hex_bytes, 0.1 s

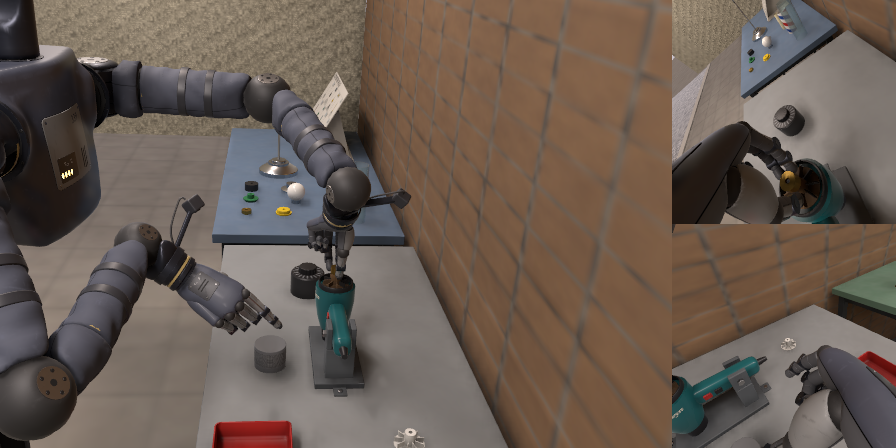R -103 574 967, 49 71 51, 72 0 -69, 59, tips 15 -4 124, 15 97 126, 6 44 74, -10 40 66, -22 39 60. L 31 566 1130, 0 100 0, 23 0 -97, 20, tips 17 -26 124, 25 -61 126, 6 -62 126, -10 -41 61, -22 -39 55. Camera 735, 2 39 92, 100 -5 0

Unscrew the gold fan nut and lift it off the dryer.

7FD7FC7FE80080080064B8008008008008008008008008008008008008008008008067FD7FF8008009E2AC78008008007FA7C47FA8007E67F980180580D7FD800815
